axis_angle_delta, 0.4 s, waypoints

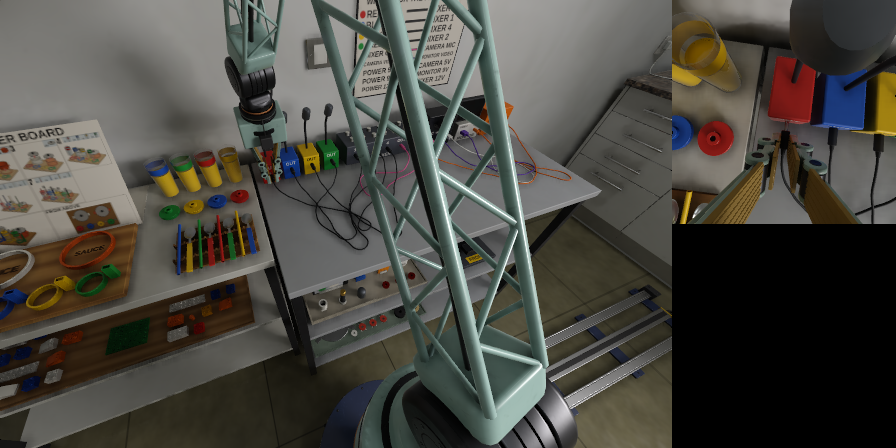R 802 110 62, 21 -1 -98, -2 -100 1, 12. Base. Head -22 47. Camera 53 181 607, 63 -25 -74, -37 -93 0

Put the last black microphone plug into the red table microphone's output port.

position: 2.0 0.0 0.0; rotation: 0.45 -0.89 0.01 0.4; gripper: 0.0
base: 0.0 0.0 0.0
